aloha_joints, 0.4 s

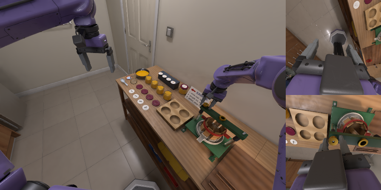R joints 140 1 -11 86 25 -65 36, 561 -322 233, 0 0 -100, -52 -85 0, 38. L joints 152 34 48 82 -1 -122 75, 494 228 482, 0 0 -100, 0 -100 0, 94. Torso joints 810. Base. Camera 131 9 709, 70 8 -71, 11 -99 0
[2.647, 0.589, 0.843, 1.430, -0.021, -2.134, 1.312, 1.00, 2.446, 0.021, -0.192, 1.497, 0.436, -1.129, 0.624, 0.41, 0.810, 0.000, 0.000, 0.000]

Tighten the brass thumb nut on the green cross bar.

[2.647, 0.589, 0.843, 1.431, -0.021, -2.134, 1.312, 1.00, 2.465, 0.225, -0.003, 1.495, 0.094, -1.137, -0.254, 0.41, 0.810, 0.000, 0.000, 0.001]
